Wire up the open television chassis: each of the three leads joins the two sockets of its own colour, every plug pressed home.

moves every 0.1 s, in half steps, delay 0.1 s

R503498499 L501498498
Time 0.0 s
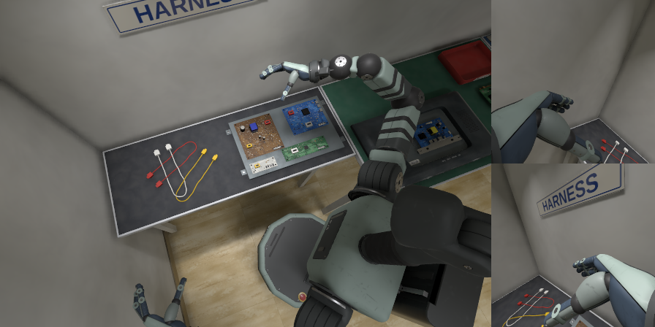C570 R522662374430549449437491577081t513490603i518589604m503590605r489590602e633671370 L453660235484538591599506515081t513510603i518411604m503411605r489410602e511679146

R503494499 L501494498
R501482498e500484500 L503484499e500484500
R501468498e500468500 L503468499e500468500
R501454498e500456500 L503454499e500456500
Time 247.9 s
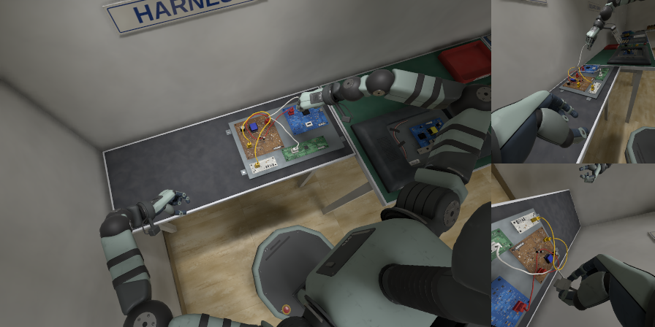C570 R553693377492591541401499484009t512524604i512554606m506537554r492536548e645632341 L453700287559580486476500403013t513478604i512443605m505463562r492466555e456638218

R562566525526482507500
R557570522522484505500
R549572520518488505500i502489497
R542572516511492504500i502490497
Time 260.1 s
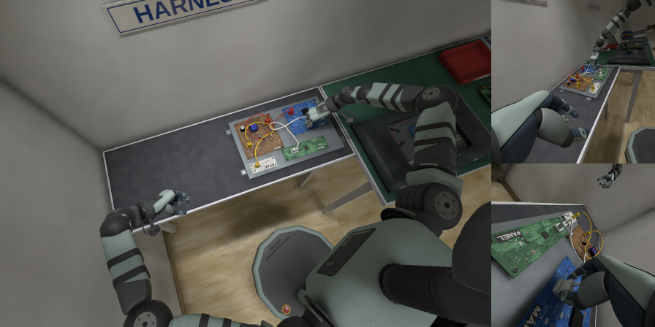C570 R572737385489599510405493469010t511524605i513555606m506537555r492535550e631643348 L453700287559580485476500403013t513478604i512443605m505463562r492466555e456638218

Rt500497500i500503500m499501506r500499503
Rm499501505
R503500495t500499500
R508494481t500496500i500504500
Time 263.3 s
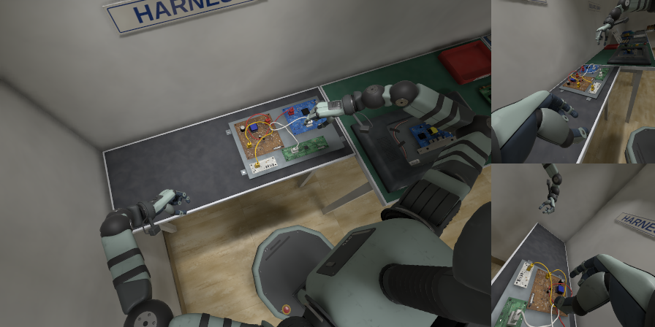C570 R559689356469595492405470508026t512513604i513565605m505536562r492534555e660650330 L453700288559580485476500403013t513478604i512443605m505463562r492466555e456638219

hold
hold
hold
hold
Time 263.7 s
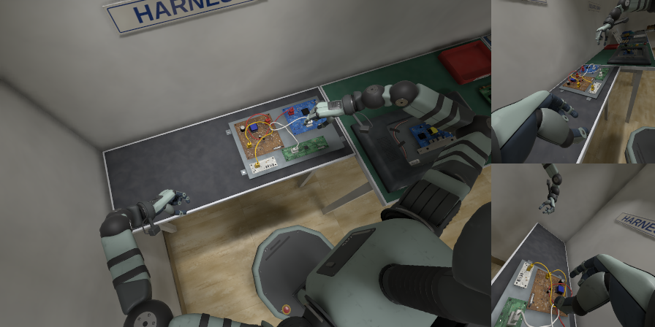C570 R559689356469595492405469508026t512513604i513565605m505536562r492534555e660651330 L453700287559580485476500403013t513478604i512443605m505463562r492466555e456638219

hold
hold
hold
hold
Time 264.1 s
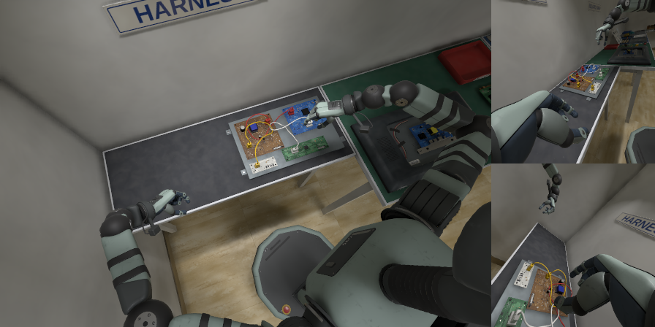C570 R559689356469595492405469508026t512513604i513565605m505536562r492534555e660651330 L453700287559580485476500403013t513478604i512443605m505463562r492466555e456638219

done
